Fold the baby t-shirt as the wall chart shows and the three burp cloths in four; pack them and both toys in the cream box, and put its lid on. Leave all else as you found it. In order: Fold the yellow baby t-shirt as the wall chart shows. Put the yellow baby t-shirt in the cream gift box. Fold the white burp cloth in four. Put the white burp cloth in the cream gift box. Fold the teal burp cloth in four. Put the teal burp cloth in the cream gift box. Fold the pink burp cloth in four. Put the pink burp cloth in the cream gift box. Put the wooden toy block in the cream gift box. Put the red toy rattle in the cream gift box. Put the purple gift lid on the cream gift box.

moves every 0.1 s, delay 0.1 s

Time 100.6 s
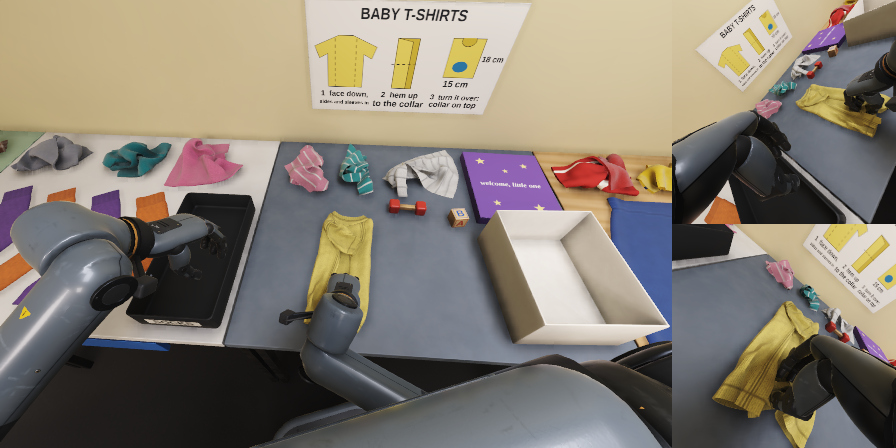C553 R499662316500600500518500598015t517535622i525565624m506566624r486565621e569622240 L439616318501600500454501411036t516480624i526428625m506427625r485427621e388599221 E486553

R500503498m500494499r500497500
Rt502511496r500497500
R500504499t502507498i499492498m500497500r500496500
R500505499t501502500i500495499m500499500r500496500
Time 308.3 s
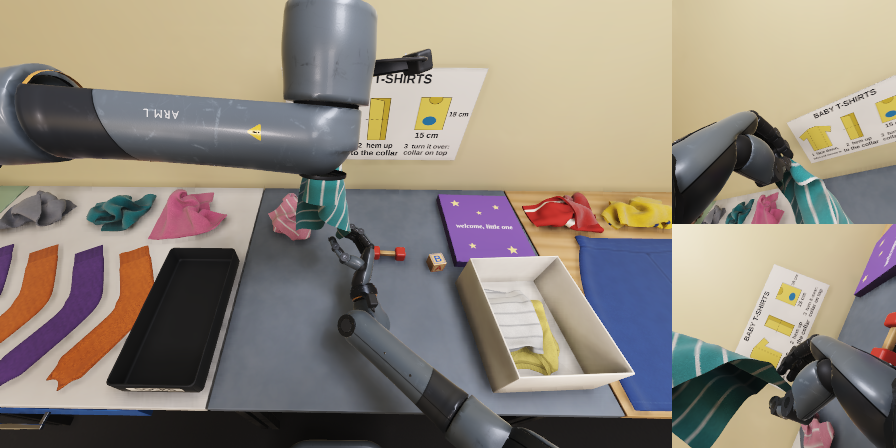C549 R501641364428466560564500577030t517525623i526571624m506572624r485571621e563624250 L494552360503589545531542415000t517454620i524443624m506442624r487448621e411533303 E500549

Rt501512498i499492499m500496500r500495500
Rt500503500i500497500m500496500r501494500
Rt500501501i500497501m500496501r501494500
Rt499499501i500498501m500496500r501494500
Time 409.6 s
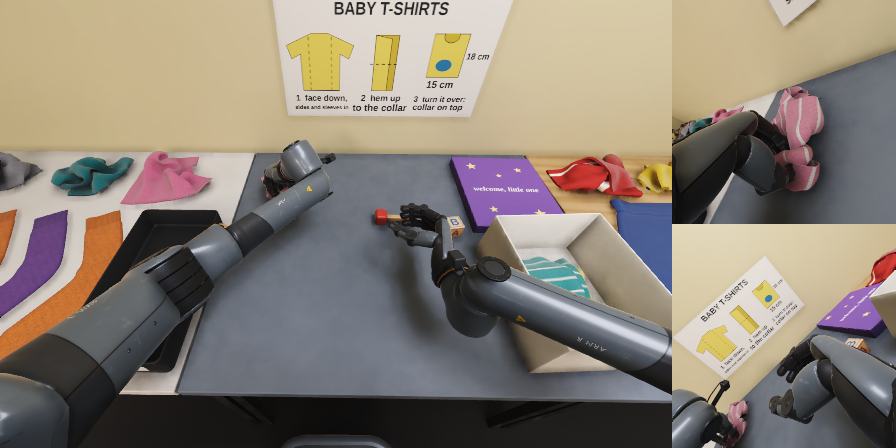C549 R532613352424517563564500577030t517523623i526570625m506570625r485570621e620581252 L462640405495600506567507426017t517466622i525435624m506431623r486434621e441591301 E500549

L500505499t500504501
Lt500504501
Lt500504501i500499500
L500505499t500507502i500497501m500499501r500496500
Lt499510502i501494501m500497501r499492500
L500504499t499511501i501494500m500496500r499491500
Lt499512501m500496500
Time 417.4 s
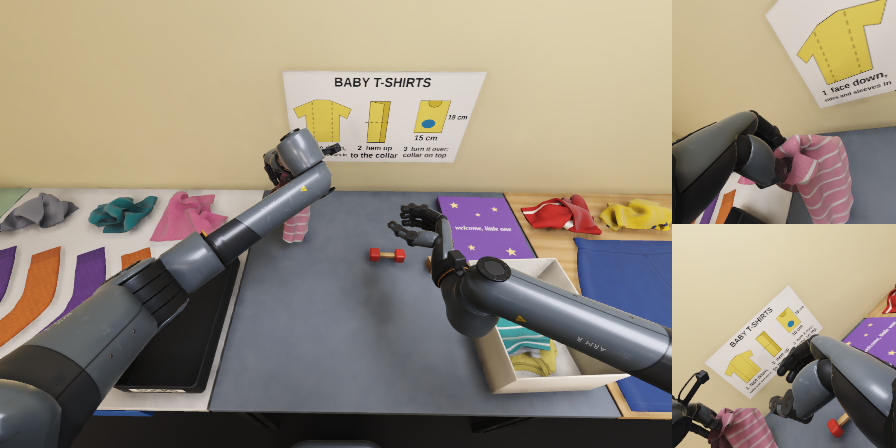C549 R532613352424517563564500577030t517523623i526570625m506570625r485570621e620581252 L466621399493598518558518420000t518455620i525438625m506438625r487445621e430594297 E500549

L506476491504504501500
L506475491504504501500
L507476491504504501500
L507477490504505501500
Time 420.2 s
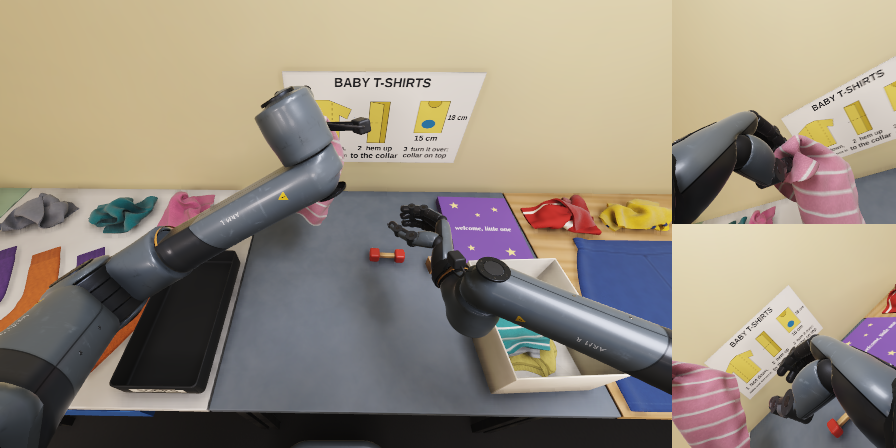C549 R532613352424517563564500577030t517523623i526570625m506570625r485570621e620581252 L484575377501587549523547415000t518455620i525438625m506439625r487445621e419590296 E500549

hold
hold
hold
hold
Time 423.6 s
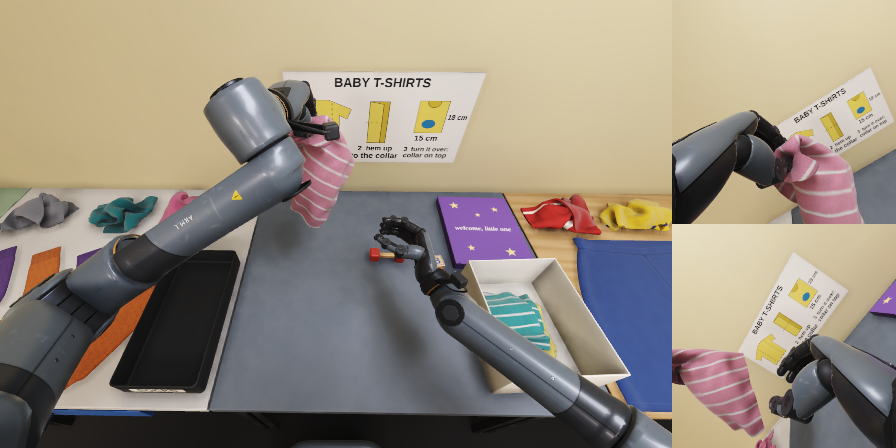C549 R525624354410486540540503592030t517523623i526570625m506570625r485570621e604606241 L485570371515587547498548412000t518455620i525438625m506439625r487445621e411591291 E500549

R493506503503494506500 L499496497500506499500
R493506502503494506500 L500496496500506500500
R493506502503494507500 L500497496500506500500e492496497
R494505502503494507500i500501500r500501500 L500497496500506500500
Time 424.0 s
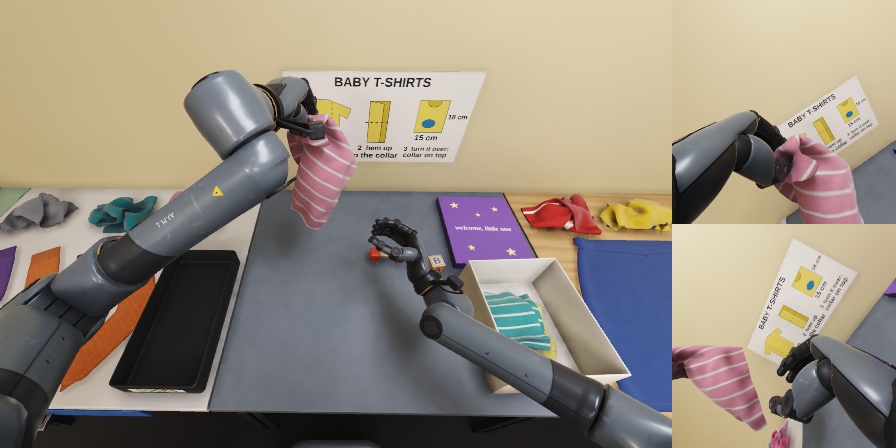C549 R522627354408476531531502595030t517523623i526570625m506570625r485570621e604605249 L485569369519587545490548413000t518455620i525438625m506439625r487445621e408591289 E500549

R493505502503494506500 L500497496500506500500
R492505502502494506500t500499500i500501500m500501500r500501500 L500496496500506500500
R492505502501495507500 L500496496500506500500
R492504502500495508500t500498500i500501500m500502500r500501500 L500496496500506500500
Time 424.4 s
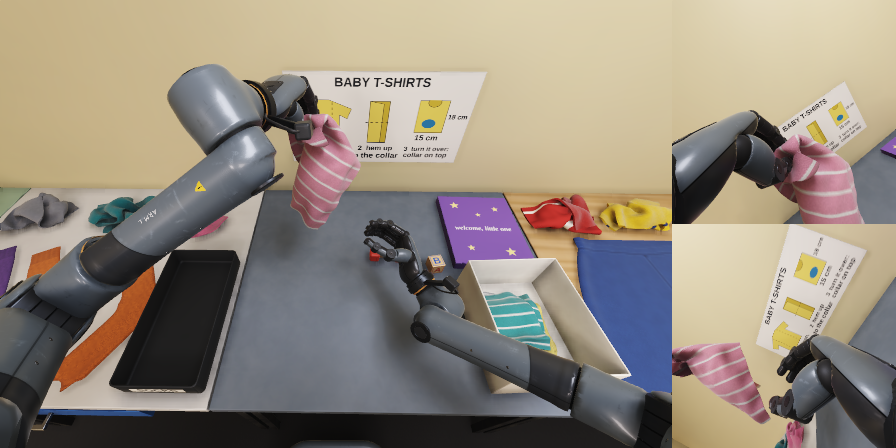C549 R518629355409464521522501598032t517523623i526571625m506571625r485571621e601605259 L485567367524587543481548414000t518455620i525438625m506439625r487445621e405589288 E500549

R491504502500494507500 L500497495500506500500
R490504502500494507500t500498500i500502500m500502500r500502500 L500497496500506500500
R491505503500495507500 L500497496500506500500
R490505503500495507500t500498500i500502500r500502500 L500497496500506500500
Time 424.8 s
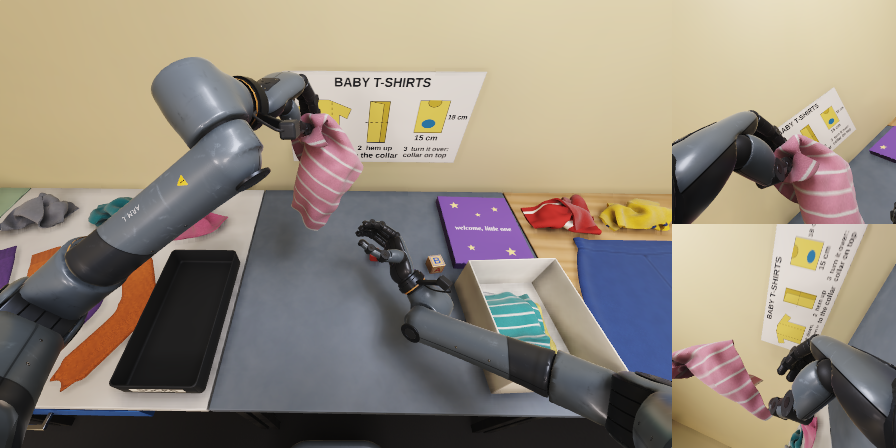C549 R515630356412455514514503599035t517521623i526573625m506573625r485573621e597606264 L486566366527587541474547416000t518455620i525438625m506439625r487445621e403589287 E500549

R490505502500494507500i500501500m500501500 L500496496500506500500
R490504502501494507500t500498500i500501500m500502500r500501500 L500496496499506500500
R490503502501494507500t500499500i500501500m500501500 L500496496500506500500
R489503502500494507500t500498500i500502500m500501500r500502500 L500496496500506500500
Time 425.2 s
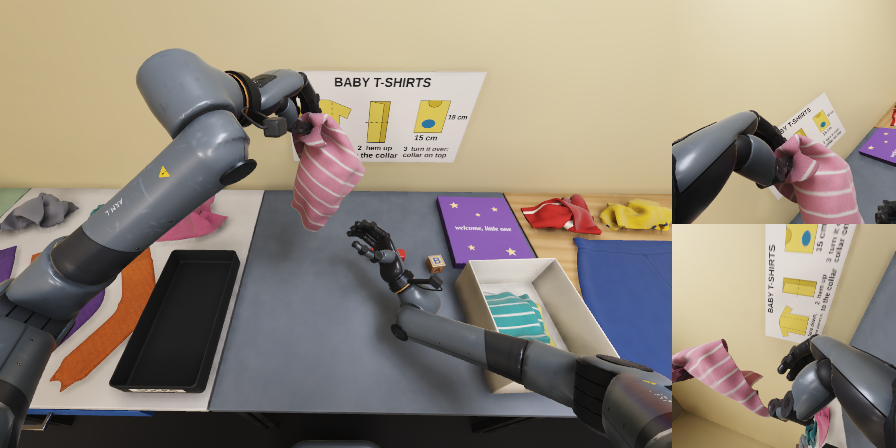C549 R511632356416446506505503600039t517519623i526574625m506574625r485574621e591608270 L486564364530587538467547418000t519455620i525438625m506439625r487445621e401588286 E500549

R488504502500495507500t500499500i500501500m500501500 L500497496500506500500
R488503502500495507500t500498500i500501500m500502500 L500497496500506499500
R488503502500494507500t500499500i500501500 L500497496500506499500
R488502502500494507500t500498500i500502500r500501500 L500497496500506500500
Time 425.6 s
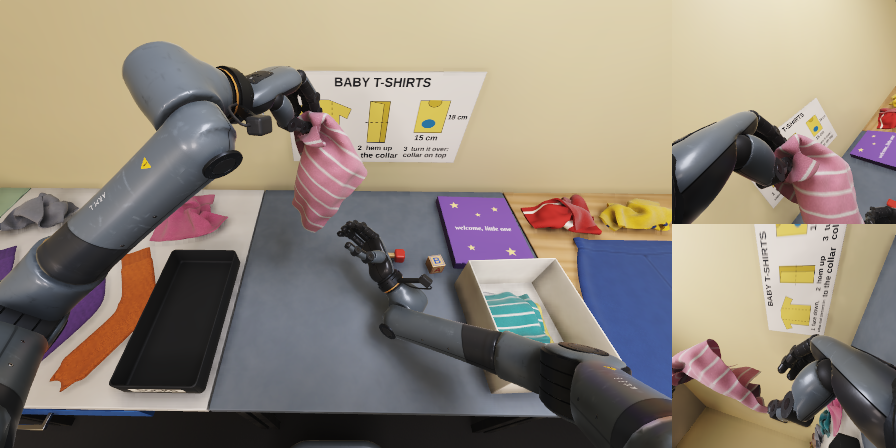C549 R506633357422437499496503600042t517518623i526575625m506576625r485576621e582610275 L486563362534587535460547422000t519455620i525438625m506439625r487445621e400587285 E500549

R488503502500495507500m500501500 L500497497500506500500
R488502502500495507500m500501500r500502500 L500497496500506500500
R489502502500495506500m500501500 L500497496500505500500
R490501502501495505500t500499500i500501500m500501500 L500497497500505500500
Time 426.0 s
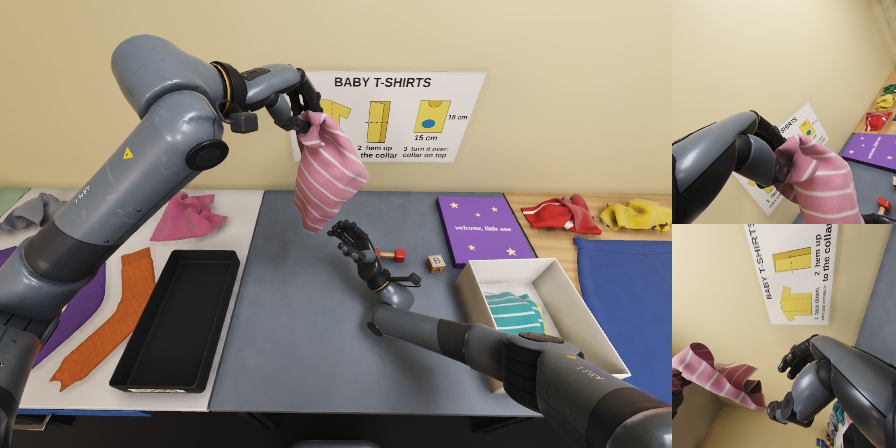C549 R501634357429430492488502599044t517516623i526577625m506577625r485577621e571611279 L486562361537587532453547425000t519455620i525438625m506439625r487445621e398586284 E500549

R492501501500497504500 L501498498500504500500
R495499500500498503500
R498500499 L500499499500501500500
hold
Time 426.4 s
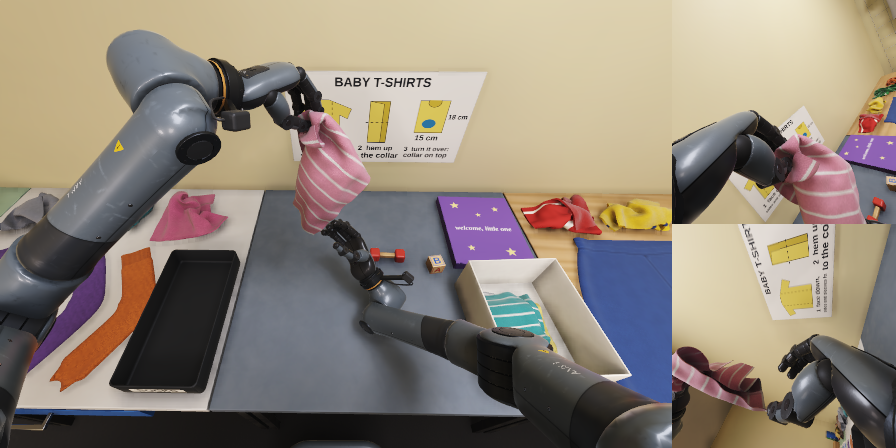C549 R498634358434426489483500599046t517516623i526578625m506578625r485578621e563611281 L487561360538587531450547428000t519455620i525438625m506439625r487445621e398586284 E500549

R500500500
hold
hold
hold
hold
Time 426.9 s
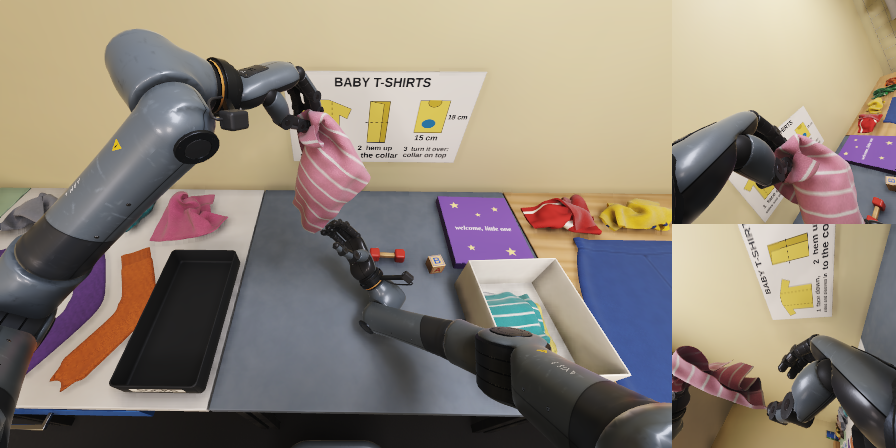C549 R498634358434426489483500599046t517516623i526578625m506578625r485578621e562611281 L486561360538587531450547428000t519455620i525438625m506439625r487445621e397585284 E500549

hold
hold
hold
R499499499
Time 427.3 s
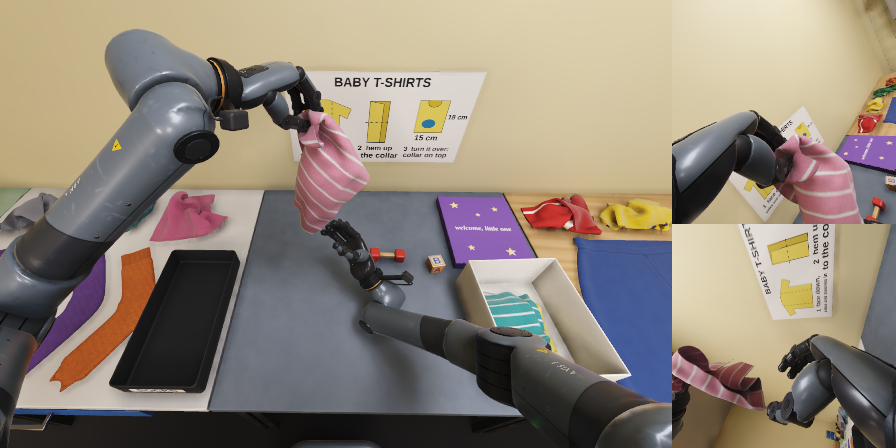C549 R498634358434426489483500599046t517516623i526578625m506578625r485578621e562611281 L486561360538587531450547428000t519455620i525438625m506439625r487445621e397585284 E500549

R499498497
R498496495
R497494493
R496493493
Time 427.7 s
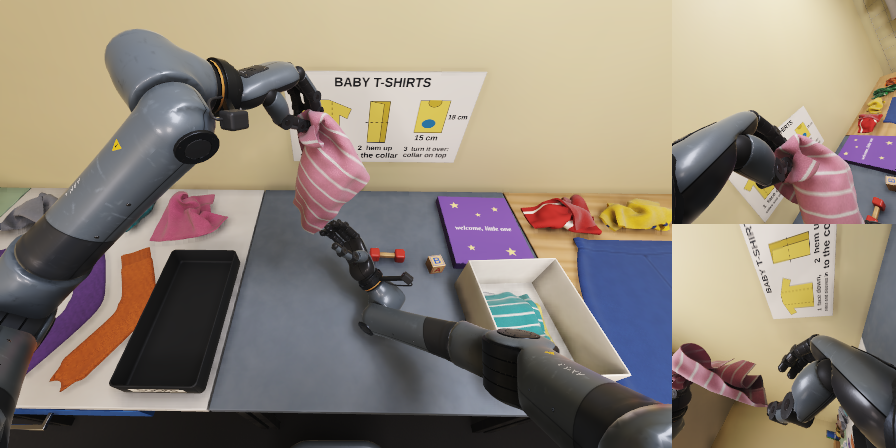C549 R497633356434426489483500599046t517516623i526578625m506578625r485578621e564611280 L486561360538587531450547428000t519455620i525438625m506439625r487445621e397586284 E500549

R495492493
R494491493
R494491494t500501500r500499500
R494491496i500499500m500499500
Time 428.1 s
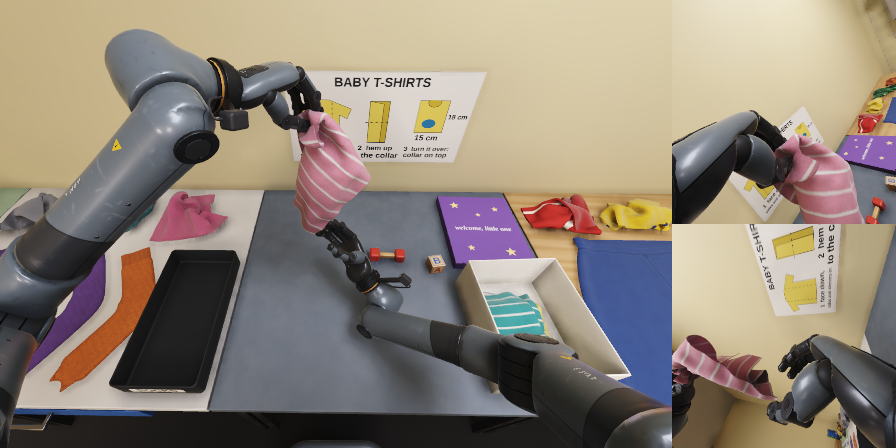C549 R495629353434426489483500599046t517516623i526578625m506578625r485578621e570612279 L486561360538587530450547428000t519455620i525438625m506439625r487445621e397586284 E500549

R494491497t500502500i500497500m500498500r500498500
R493490497t500506500
R493491497t500502500m500498500r500497500
R493491498t500505500i500497500m500498500
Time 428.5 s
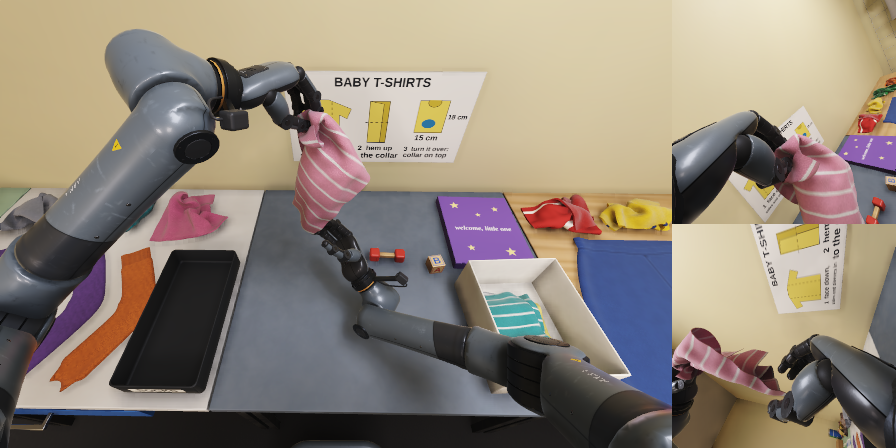C549 R492625352434426489483500599040t517519623i526575625m506576625r485576621e572611278 L486561360538587530450547428000t519455620i525438625m506439625r487445621e397586284 E500549

R492491499t501512498i499492499m500495499r500497500
R492491499t500501500i500499500m500499500
R493493499t501506499i500496499m500497499
R495495499t500495501i500502500m500499500e501497503
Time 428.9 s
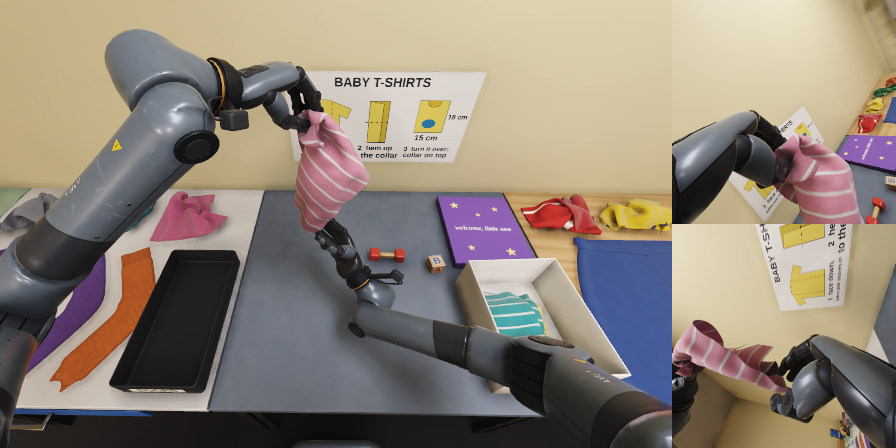C549 R489621351434426489483500599030t517525623i526571624m506573624r485573621e573611278 L486561360538587531450547428000t519455620i525438625m506439625r487445621e397586284 E500549

R496497500
R498498500i500502501
hold
hold
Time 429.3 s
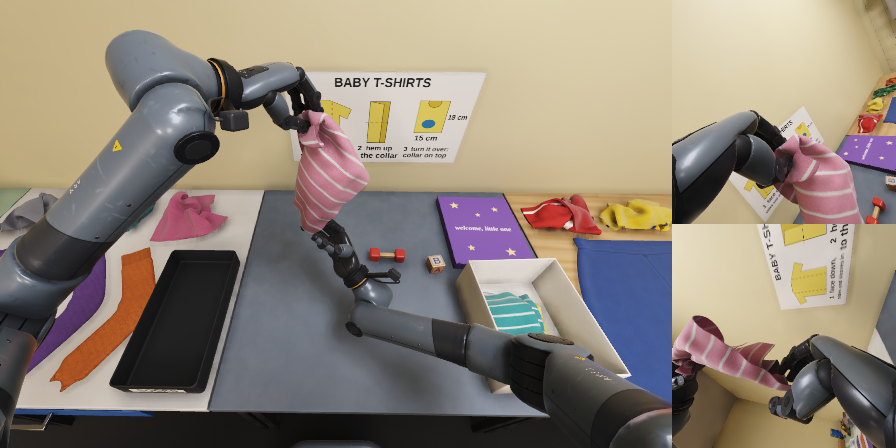C549 R488620351434426489483500599034t517522624i526572625m506572624r485573621e573611278 L486561360538587531450547428000t519455620i525438625m506439625r487445621e397586284 E500549

Rt500503500i500497500m500498500r500496500
Rt500505500i499494500m500496501r501494500
Rt500505500r501494500
Rt500504500i499494500m500495500r501494500
Rt500504500i499494500m500494500r501494500
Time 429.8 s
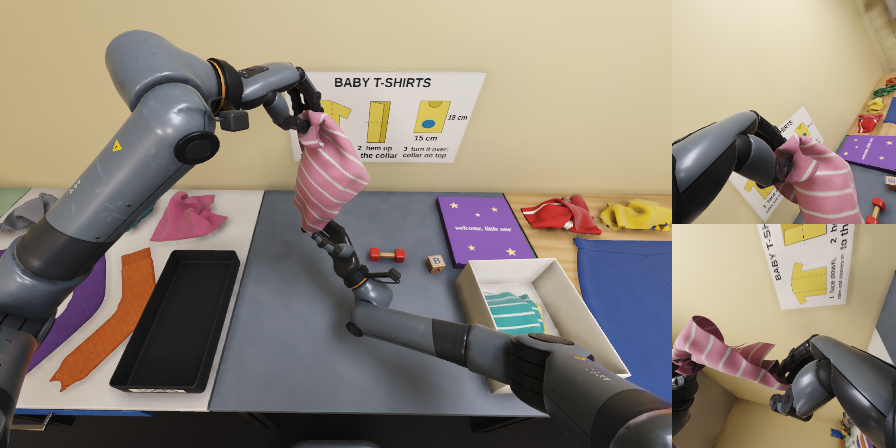C549 R488620351434426489483500599024t517527624i525567625m506568625r486566621e574611278 L486561360538587531450547428000t519455620i525438625m506439625r487445621e397586284 E500549

Ri499494500m500494500r501494499
Rt500504500i499494500m500494500r501494499
Rt500504500i499494500m500494500r501494500
Rt500504500i499493500m500494500
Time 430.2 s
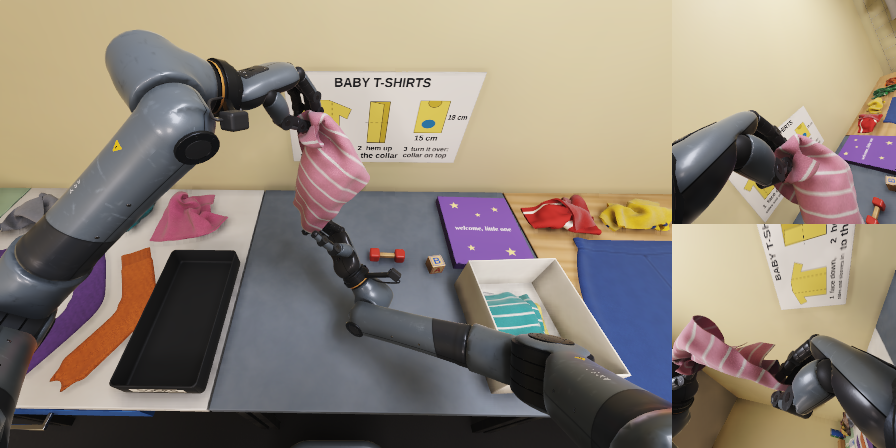C549 R488620351434426489483500599012t517531624i525559625m506560625r486559621e574611279 L486561360538587531450547428000t519455620i525438625m506439625r487445621e397586284 E500549

Rt500505500i499493500m500494500r500495500
Rt500505500m500494499r500495500
Rt500505500i499493498m500494499r500494500
Rt500505500m500494500r500495500
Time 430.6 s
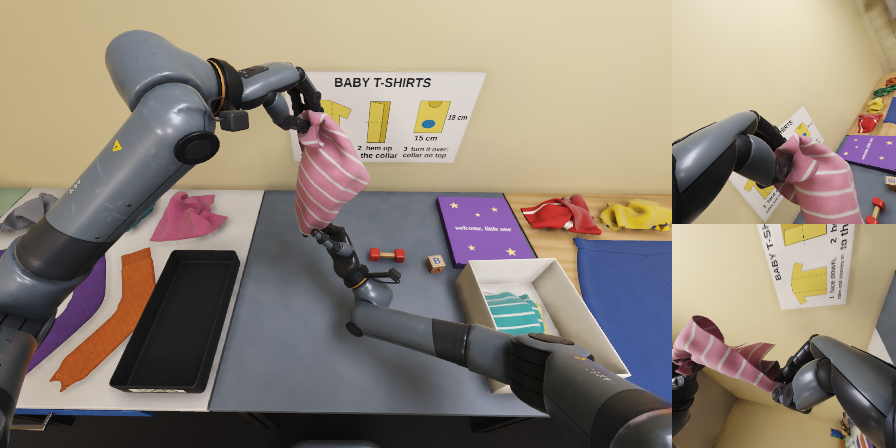C549 R488620351434426489483500599000t517536624i524552625m506553625r487552621e574611279 L486561360538587531450547428000t519455620i525438625m506439625r487445621e397586284 E500549

Rt500507500r500496500
Rt501515495i499491496m500496497
Rt503528489i499483493m500491495
Rt505538481i498477489m500487493
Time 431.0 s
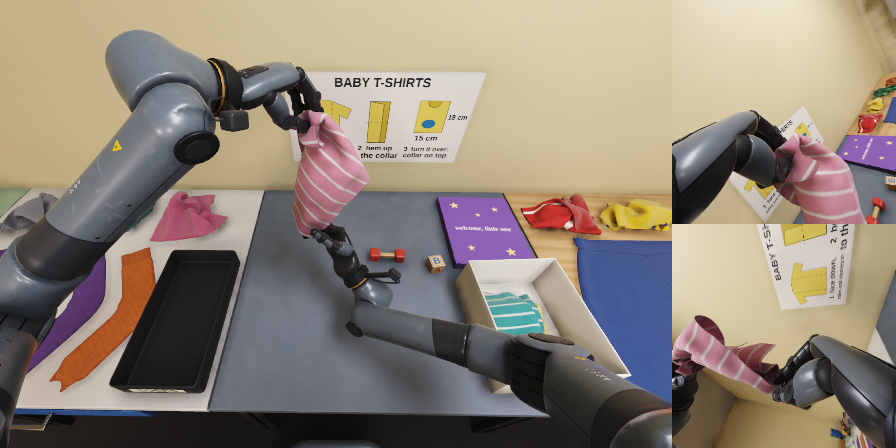C549 R488620351434426489483500599000t516536625i524551625m506552626r487548621e574611279 L486561360538587531450547428000t519455620i525438625m506439625r487445621e397586284 E500549

hold
hold
hold
hold
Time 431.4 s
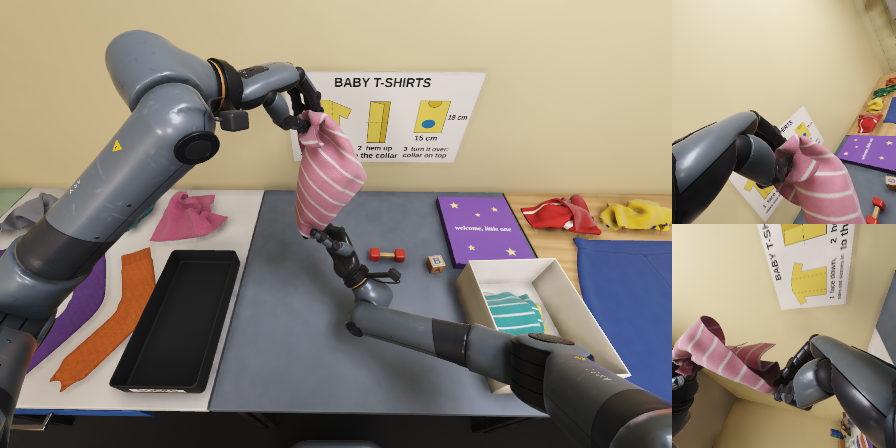C549 R488620351434426489483500599000t515537624i524550625m506551625r487548621e574611279 L486561360538587531450547428000t519455620i525438625m506439625r487445621e397586284 E500549

hold
hold
hold
hold
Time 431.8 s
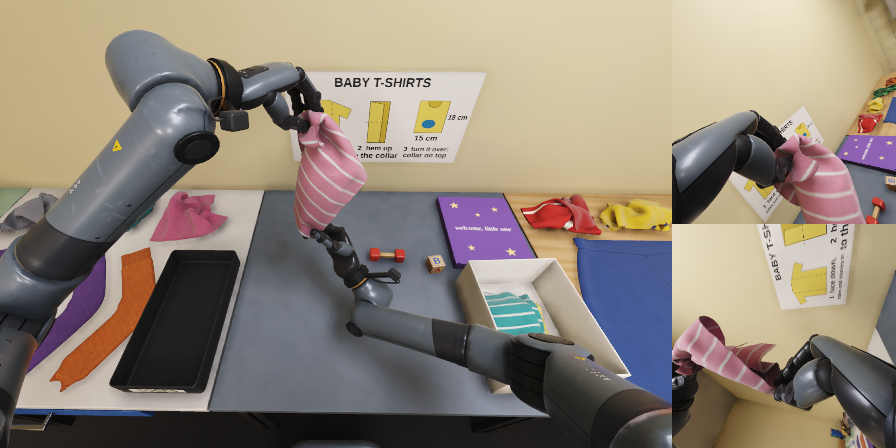C549 R488620351434426489483500599000t515537624i524550625m506551625r487548621e574611278 L486561360538587531450547428000t519455620i525438625m506439625r487445621e397586284 E500549

hold
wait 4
R502499500500499498500 L497500500499500500500
R503498500500499496500 L494500500
R506496500501499493500 L490501499498499499500
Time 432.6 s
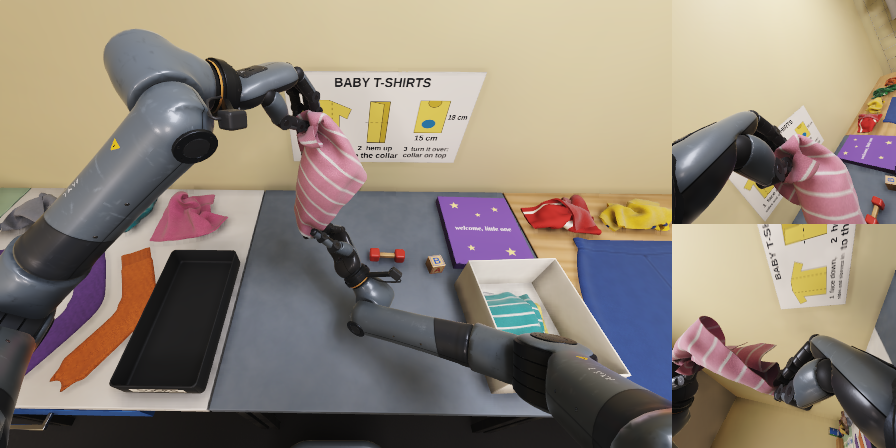C549 R488620351432428488482501598000t515537624i524550625m506551625r487548621e576610279 L485561360538587530450547427000t519455620i525438625m506439625r487445621e397585283 E500549

R507495500501498490500 L487502499497498498500
R509494500501498488500 L484503499496498498500
R510493500501498486500 L482505499496498498500
R510493501501498486500 L481505499495498498500
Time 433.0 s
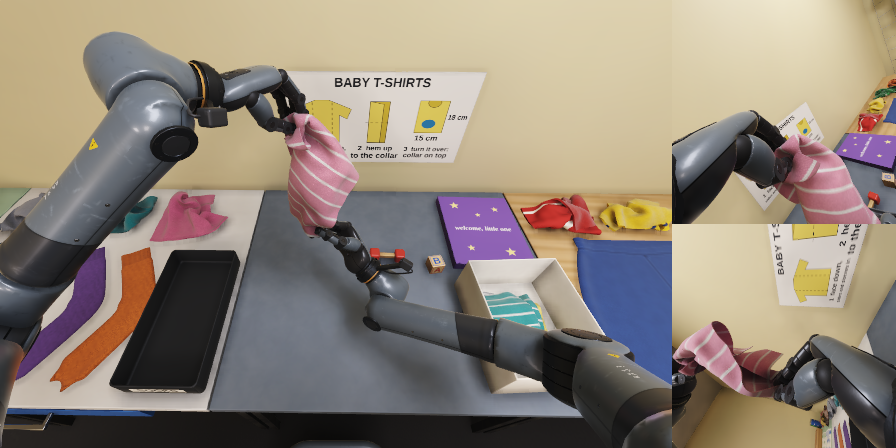C549 R491619351422439486480503598000t515537624i524550625m506551625r487548621e583607279 L479562359540588527453545424000t519455620i525438625m506439625r487445621e395586281 E500549

R509492501502498486500 L482506499495498498500
R509492501502497486500t507536482 L483506499496498498500
R509492501501497485500 L483507499496497498500
R509492501501498485500 L484507499495497498500
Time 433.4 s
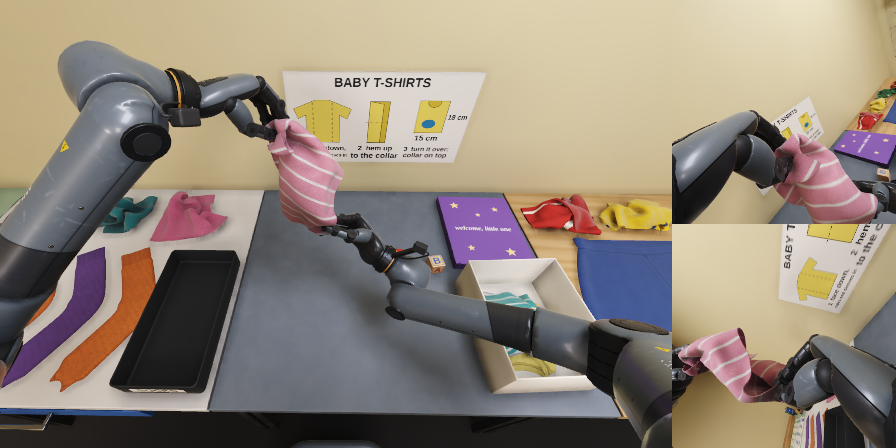C549 R495616352411459481477505597000t515537624i524550625m506551625r487548621e597596279 L471565359543588522458541419000t519455620i525438624m506439625r487445621e391587274 E500549

R509491501501498486500 L485507499495498497500
R508491501501497486500 L486508499496498497500
R507490501501497486500 L486509499496498498500
R507490502501498486500 L487509499495498498500
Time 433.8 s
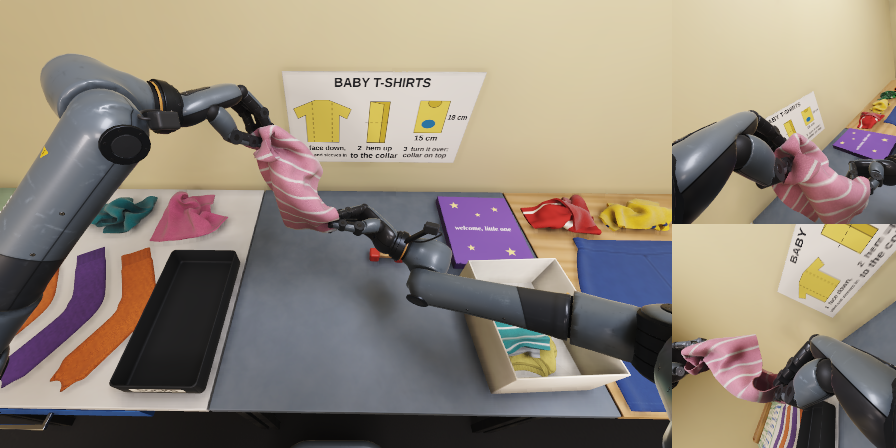C549 R498613352405480477475509596000t515538624i524550625m506551625r487548621e605586280 L465569358545587518462537415000t519455620i525438624m506439625r487445621e389589270 E500549

R507490502501498486500 L488509499495498498500
R506490501502497486500 L490510498496498498500
R505490501502497486500 L490510499496497498500
R505489502502497486500 L491510499495497497500
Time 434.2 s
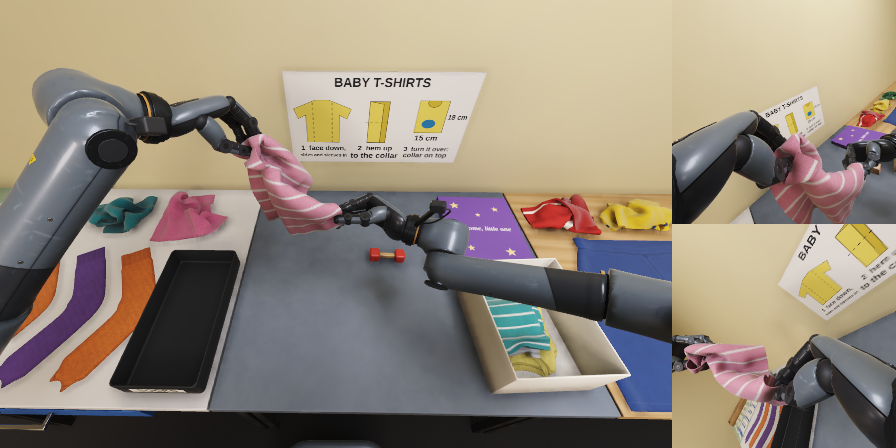C549 R500610353403498474474512596000t515538624i524550625m506551625r487548621e609578281 L461573358548587514465533412000t518455620i525438624m506439625r487445621e388590267 E500549

R505489502502497486500 L492510499495498496500
R505489502502496486500 L492512499495498495500
R504488503503495487500 L493513499495498495500
R504487503504495487500 L493515498495498495500
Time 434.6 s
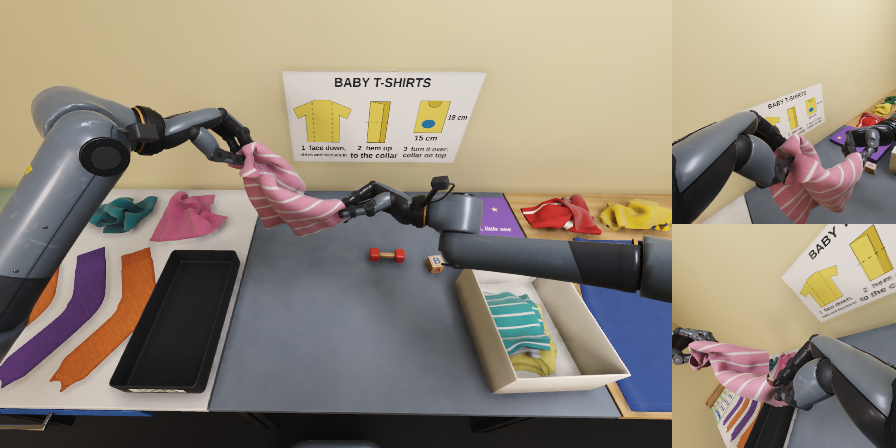C549 R502606353407519470472514595000t515538624i524550625m506551625r487548621e611564284 L457577357553584509471528409000t518455620i525438624m506439625r487445621e388592263 E500549

R504487503504495487500 L493516498495498494500
R505486504503495487500 L493517498495498494500
R504485504503494486500 L493518498495498494500
R504485504503495486500 L494519498494498494500
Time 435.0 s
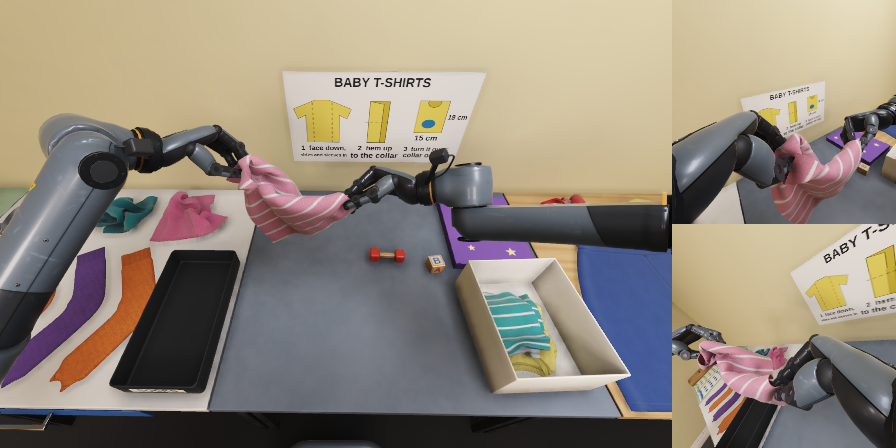C549 R505600355416540464467515593000t515538624i524550625m506551625r487548621e609544288 L454586356561579504476523406000t518455620i525438624m506439625r487445621e389597257 E500549

R503486504504495487500 L494519498494498495500
R502486504504494487500 L495519498495497495500i498520493
R501486504503494487500 L496519499495497494500
R501486504503495487500 L496519499495498494500
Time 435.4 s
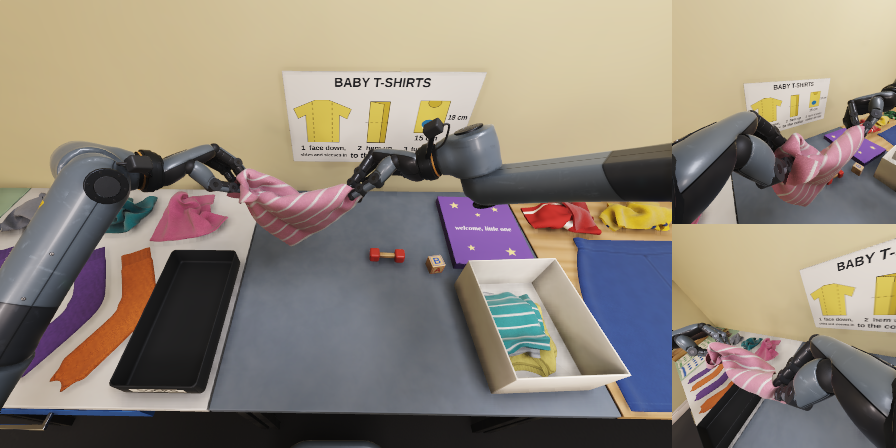C549 R506596356427556461464517592000t515538624i524550625m506551625r487548621e605532290 L452593355566575501481518404000t518456620i525439625m506439625r487445621e390600253 E500549

R500487504504495486500 L496518499495498495500t503477489i498520492m500511496r500501500
R499488503504495486500 L497517499495498495500
R499488502504495487500 L498517499495498494500t503476488
R499489502504494487500 L499516499496498494500i498521492m500511495r500501500
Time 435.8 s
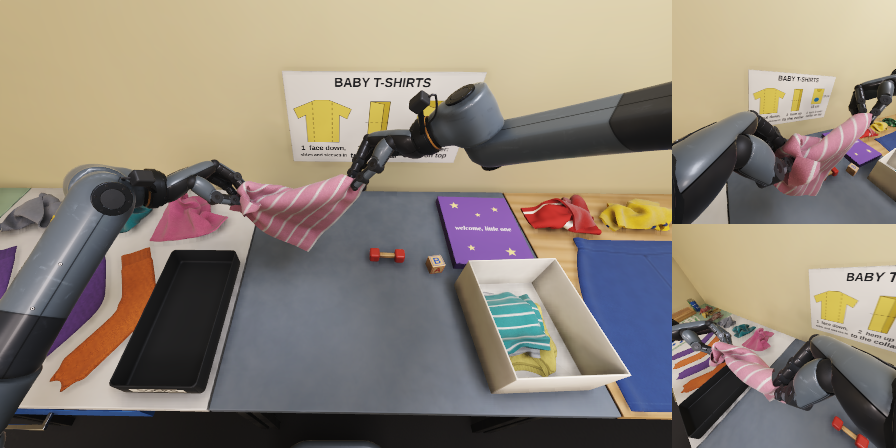C549 R507591358442571460461519590000t515538624i524550625m506551625r487548621e597519291 L451600355573569497485512402000t518456621i525439625m506439625r487446621e392603250 E500549

R498489502505494488500 L501515500497497495500
R498489502506494488500 L503514500497497496500
R498490501507494488500 L504514499497498496500i498521491m500512495r500501500
R497490501507493489500 L506514499498498496500
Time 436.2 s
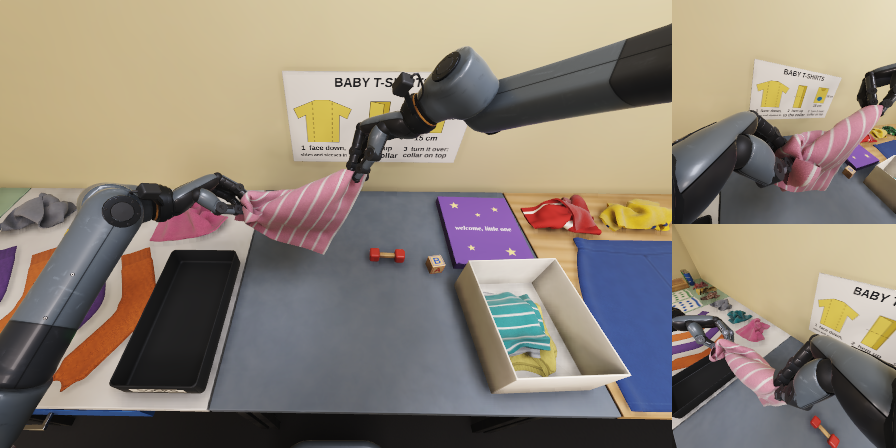C549 R507587359460583462457520588000t515538624i524550625m506551626r487548621e589508291 L452607355578563497489508401000t518456621i525439625m506440625r487446621e394606247 E500549

R497491501506493489500 L507514500498497496500
R497491501506494488500 L508514500498497495500t503475487
R496491501506494488500 L510514500498498495500
R496492500506494489500 L511513499498498496500
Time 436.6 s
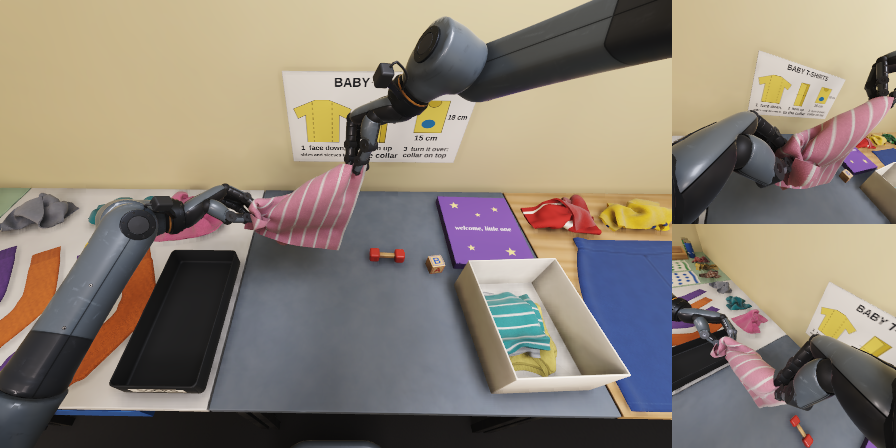C549 R507584359478592467452519585000t515538624i524550625m506551626r487548621e581501290 L455613355582557498493506400000t518456621i525439625m506440625r487447621e397609245 E500549

R496492500507494489500 L512513499497497496500
R496492500507493488500 L513513499497497496500
R495492500506493488500 L514512500498498495500
R495494500506494490500 L513511500498498496500
